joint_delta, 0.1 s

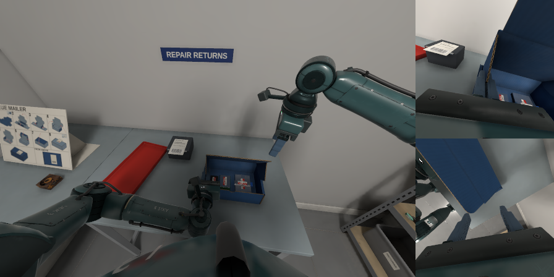R joints 86 42 -71 106 89 -102 -7, 454 -161 287, 8 5 -100, 94 -34 6, 66. L joints 44 26 -98 110 -39 -91 102, 460 55 110, 99 2 -17, 2 -100 4, 2. Torso joints 500. Base. Head 7 40. Camera 113 10 578, 76 9 -64, 12 -99 0

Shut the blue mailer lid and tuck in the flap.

R550388425388557503434500 L502500498499502502503501 B500500500
